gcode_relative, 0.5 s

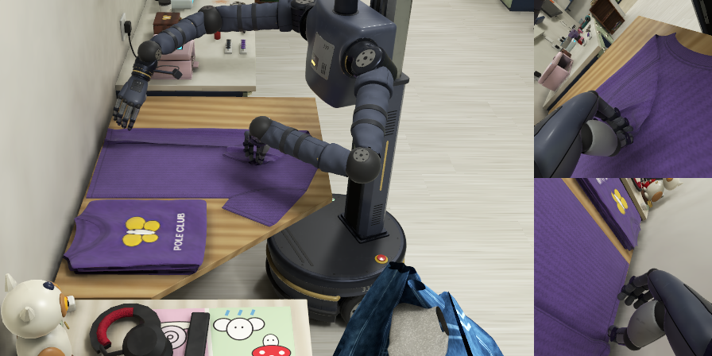R 712 -123 831, 32 -13 -94, 44 90 3, 40, tips 15 19 125, 21 74 126, 4 74 125, -13 75 121, -28 77 109. L 366 104 749, 4 -14 -99, 37 92 -12, 0, tips 16 -41 125, 21 -53 126, 7 -47 126, -13 -47 122, -27 -49 109. Base. Camera 1021 1668 1859, -33 -75 -57, -92 39 2

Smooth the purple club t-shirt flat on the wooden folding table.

T1 G91 G1 X0.0 Y0.0 Z0.0 A0.0 B0.0 C0.0 S40.7
T2 G91 G1 X-3.4 Y12.3 Z4.4 A-10.1 B2.2 C-4.6 S0.0
